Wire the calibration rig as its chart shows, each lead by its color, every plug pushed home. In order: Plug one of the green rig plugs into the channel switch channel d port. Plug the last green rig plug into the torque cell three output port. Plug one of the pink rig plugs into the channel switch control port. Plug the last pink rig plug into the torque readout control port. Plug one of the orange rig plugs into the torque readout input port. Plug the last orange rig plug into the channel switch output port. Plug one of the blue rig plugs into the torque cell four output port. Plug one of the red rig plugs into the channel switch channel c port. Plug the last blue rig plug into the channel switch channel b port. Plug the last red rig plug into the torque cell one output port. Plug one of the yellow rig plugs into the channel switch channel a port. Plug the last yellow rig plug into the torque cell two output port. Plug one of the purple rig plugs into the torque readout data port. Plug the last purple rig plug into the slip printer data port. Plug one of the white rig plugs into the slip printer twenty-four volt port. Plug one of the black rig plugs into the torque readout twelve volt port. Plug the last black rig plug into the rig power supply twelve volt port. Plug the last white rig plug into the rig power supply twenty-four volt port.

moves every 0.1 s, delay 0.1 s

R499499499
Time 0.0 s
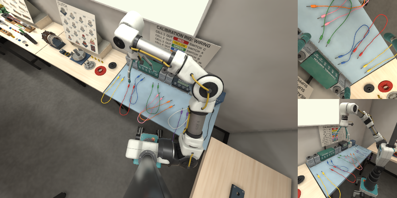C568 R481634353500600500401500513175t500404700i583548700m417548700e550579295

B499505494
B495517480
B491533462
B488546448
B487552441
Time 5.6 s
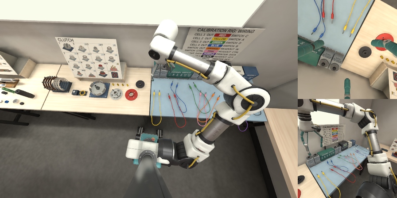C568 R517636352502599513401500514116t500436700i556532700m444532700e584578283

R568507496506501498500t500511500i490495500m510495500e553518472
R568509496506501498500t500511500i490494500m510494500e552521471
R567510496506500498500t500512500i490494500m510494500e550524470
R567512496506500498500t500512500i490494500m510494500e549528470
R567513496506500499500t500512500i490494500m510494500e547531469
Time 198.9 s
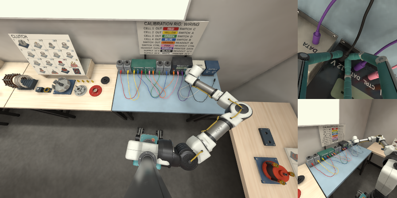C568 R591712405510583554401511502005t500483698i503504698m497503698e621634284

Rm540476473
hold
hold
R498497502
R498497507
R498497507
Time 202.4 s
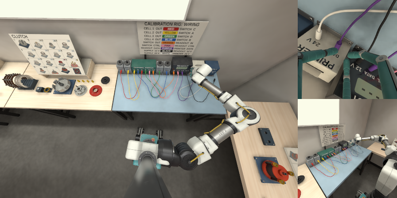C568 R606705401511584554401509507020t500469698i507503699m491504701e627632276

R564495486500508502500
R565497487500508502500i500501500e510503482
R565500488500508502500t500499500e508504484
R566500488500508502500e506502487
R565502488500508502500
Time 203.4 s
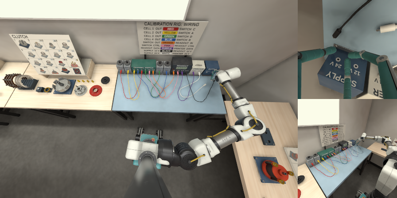C568 R657707393516585551404502527022t500465699i507504699m493505700e633637264

R521515495501507501500
hold
hold
hold
hold
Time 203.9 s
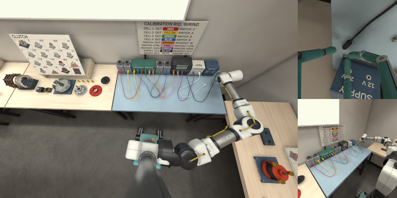C568 R665712392518585550406500534022t500465699i507504699m493505700e633640265

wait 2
R497509499500499500500e498500506
R496520499e498504507
R496525500
R497523499
R498517499
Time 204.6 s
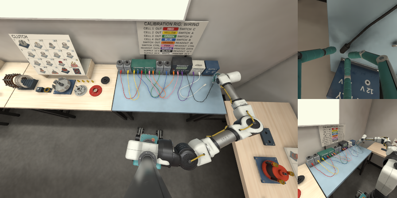C568 R665717391518585550406500533022t500465699i507504699m493505700e633640265

R498513499
R499507499
hold
Ri505502502
Ri509503504
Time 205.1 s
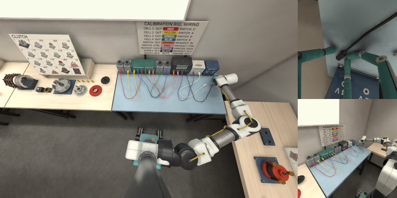C568 R665722392518585550406500533020t500465699i504503698m493505700e633642266

Rt500499501i512504505
Ri514504505
Rt500505500i503501501m500500499
Rt500512500
Rt500513500
Rt500513499
Rt500513499
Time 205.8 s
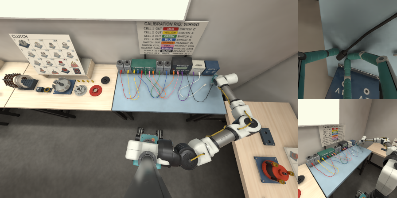C568 R665722392518584550406500533015t500474700i505504698m492505699e633642266

R498502499t500509499
Rt500512496i487491495m515491494
Rt500524490i472481484m531482483
Rt500534484i460474473m541476473
Ri462475474m540477474
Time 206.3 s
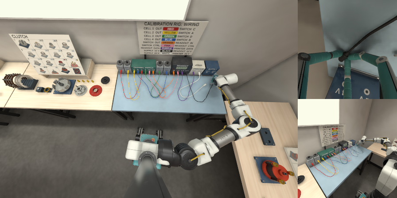C568 R665722392518585550406500533007t500482699i503504698m495503698e633642266

R498496499t500534485i461475474m540476474
R497489499t500533486m541476473
R496477499499497500500i462474474
R495465499499494498500t500525490i469478481m533480480
R489457500499490497500t500522492i473481484m529482484
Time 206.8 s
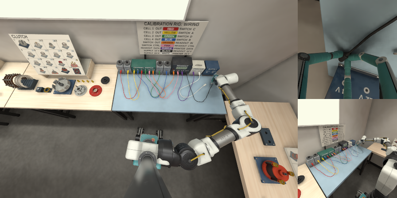C568 R664720392517585550405500532006t500483698i502505697m495504698e633641265

R480454503499488497500
R469461508499487497500e497488504
R458475513499487496500e494488508
R455494516499487496500
R460510516499487496500
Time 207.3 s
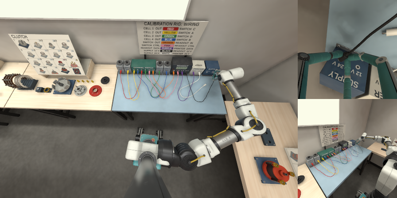C568 R656705394513585551402504518006t500483698i502505698m495503698e633636264

R470520513500487497500
R483524510500487497500
R491519506500489497500
hold
Rm530482483
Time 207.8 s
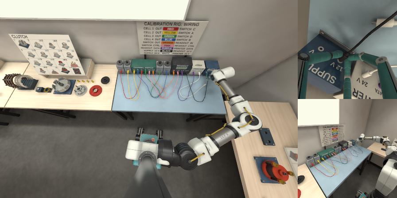C568 R645712400508585553400509500006t500483698i502505698m495503698e631638269

R499500499
hold
hold
hold
hold
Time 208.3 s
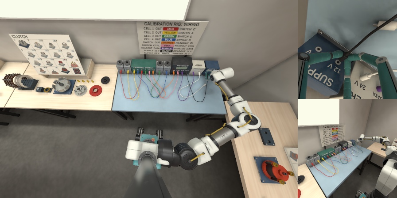C568 R645713400507585553401510497006t500483698i502505698m495503698e631638270

R498498500501500500500
R498498502502499500500t500522493m531482482
R498498503
R498498504502499499500m530483484
R498497505
R498497506
R498497506
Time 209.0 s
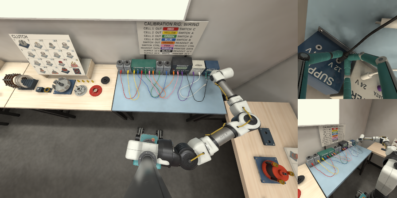C568 R645713402507583555401511496006t500482698i502504698m495503698e631639270

R498497506
R498497507t500526491i469479481m533481481
R498497508t500529488i465477477m537478477
R498497509t500533487i461475474m540476474
R498497510
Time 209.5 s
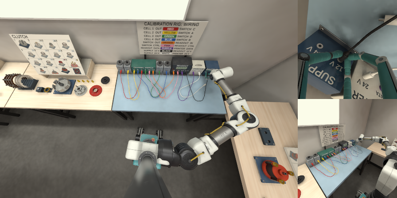C568 R645713404508584554401511497006t500482698i503504698m496503698e629639273

R497497511t500532487
R496497511
R496497509i460475473
Rt500533486
hold
